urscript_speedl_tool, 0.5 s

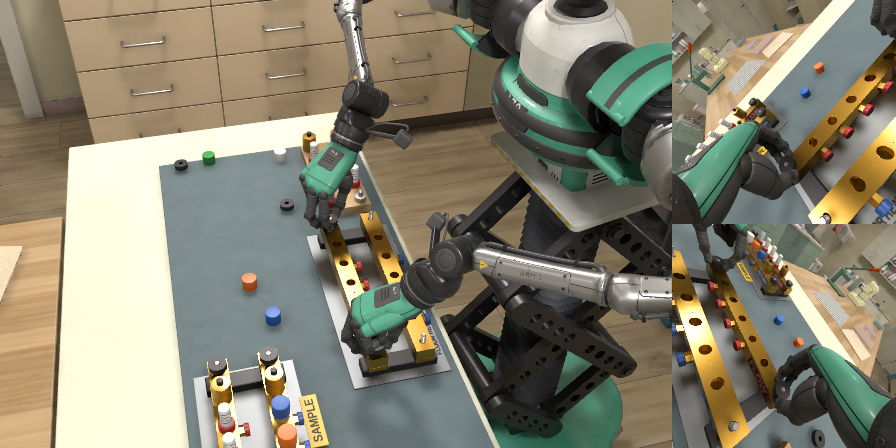R -12 872 1042, 0 100 1, -69 1 -73, 17, tips 9 29 124, 24 61 125, 5 63 125, -10 41 57, -22 41 52. L 56 873 751, 1 100 0, 100 -1 -3, 17, tips 20 -30 124, 24 -63 126, 5 -62 125, -9 -41 57, -21 -40 52. Base. Camera 945, 0 65 76, 100 0 0

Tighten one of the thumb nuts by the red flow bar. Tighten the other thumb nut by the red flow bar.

speedl(in_tool([0.002, 0.002, -0.001, -0.01, 0.00, 1.41]), a=5) # right
rq_move(252) # right
set_thumb([0.009, 0.004, -0.003]) # right
set_index([0.001, 0.002, 0.002]) # right
set_middle([0.001, -0.004, -0.003]) # right
set_ring([-0.001, 0.002, -0.002]) # right
set_little([-0.001, 0.002, -0.002]) # right
speedl(in_tool([-0.001, 0.000, -0.001, 0.01, -0.01, 1.42]), a=5) # left
rq_move(254) # left
set_thumb([-0.012, 0.004, 0.000]) # left
set_index([-0.001, 0.006, -0.003]) # left
set_middle([0.001, -0.002, 0.001]) # left
set_ring([-0.001, -0.005, -0.004]) # left
set_little([-0.001, -0.004, -0.004]) # left
set_base([0.000, 0.000, 0.000])
